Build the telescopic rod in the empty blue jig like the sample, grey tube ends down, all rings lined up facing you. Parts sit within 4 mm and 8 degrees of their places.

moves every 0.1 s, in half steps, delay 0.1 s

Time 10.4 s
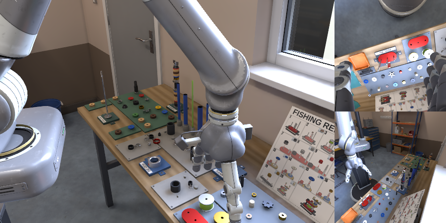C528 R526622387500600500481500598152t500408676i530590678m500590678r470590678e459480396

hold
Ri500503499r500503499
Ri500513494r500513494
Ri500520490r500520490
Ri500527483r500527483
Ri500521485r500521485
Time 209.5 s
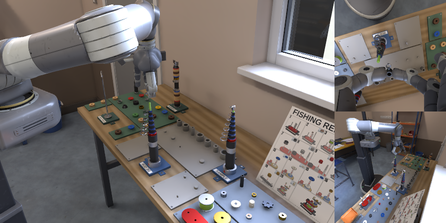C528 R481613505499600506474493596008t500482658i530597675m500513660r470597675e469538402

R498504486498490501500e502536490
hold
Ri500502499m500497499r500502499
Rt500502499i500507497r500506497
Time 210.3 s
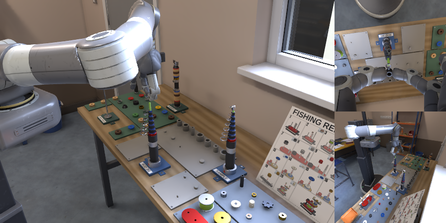C528 R480615500500600505463495593008t500482658i530605671m500513660r470605671e469549398

R499518498e502524499
R500512500
R500510500
R500508500
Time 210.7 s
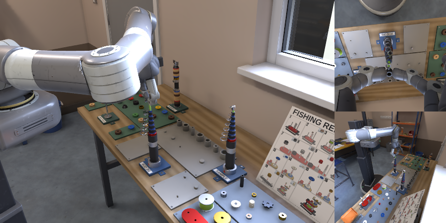C528 R480619500502600505461496592008t500482658i530609669m500513660r470609668e470555398

R500508500i500502499r500501500
R500510500
R498510501
R498506501
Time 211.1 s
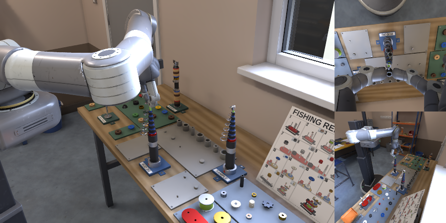C528 R480621500502600505461496592008t500482658i530611668m500513660r470611668e470557398

R500502500
hold
hold
R499516498498500501500
R497532499495500503500
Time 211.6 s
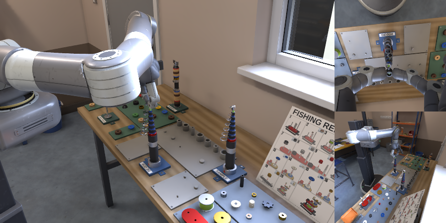C528 R480622500502600505461496592008t500482658i530611668m500513660r470610668e470557398

R498528501
R498516501498502501500m500498499
Rt500501500m500499500
R500498500499500498500t500499500m500501500
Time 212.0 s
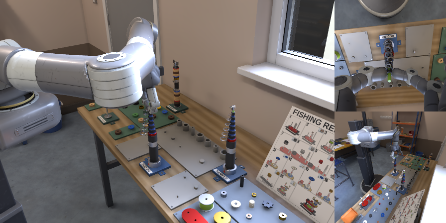C528 R479627500501600503462498592009t500482658i530611668m500514660r470610668e471559399

Rt500498500m500502500
R500500500t500496500m500503500
Rt500495500m500504500
Rt500495500i500507495m500507500r500507495
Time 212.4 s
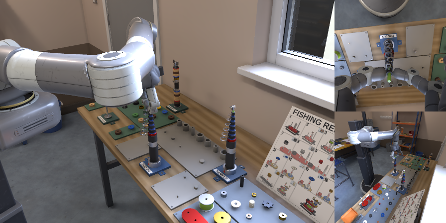C528 R479627500502600502462499592013t500480658i530611668m500516661r470610668e471558400

Rt500497500i500510493m500506499r500510492
Ri500510492r500511492
Ri500507494r500508494
R500484500r500505496
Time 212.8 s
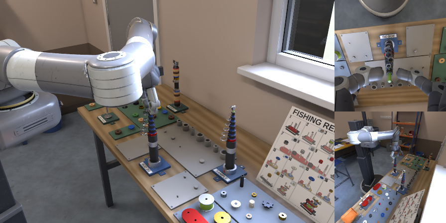C528 R479627500502600502462499592024t500475658i530620660m500522660r470621660e471558400

R500460500i500503498m500499500e498474501
R498450519500510500500t500501500e506460517
R493456550501524502500i500501499r500501499
R488472578501538502500
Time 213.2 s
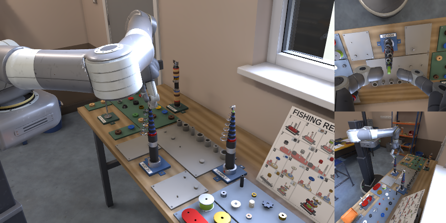C528 R479620501502600502465498594024t500475658i530625657m500522660r470624658e471553401

R487492590501550502500
R486512588500558500500r500502498e526464592
R488534578502560499500
R490554564504562500500
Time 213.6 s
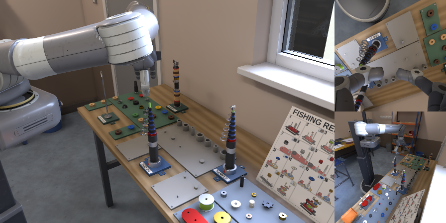C528 R476618519502600501500499600022t500476658i530625657m500522660r470623659e477541420

R494570547504564500500
R496578533504564500500e511518543
R496582524504564500500e511526532
R495584518504564498500e509526533
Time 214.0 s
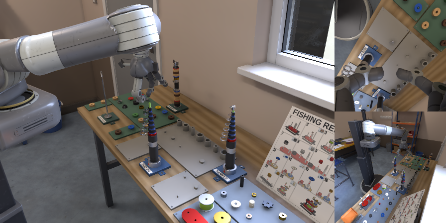C528 R475632531503600502547497588022t500476658i530625657m500522660r470623659e480541433

R496584515502564499500e509526533
R497586512502564499500e508528532
R499588507504564498500e506532532
R498590505504562498500e506538528
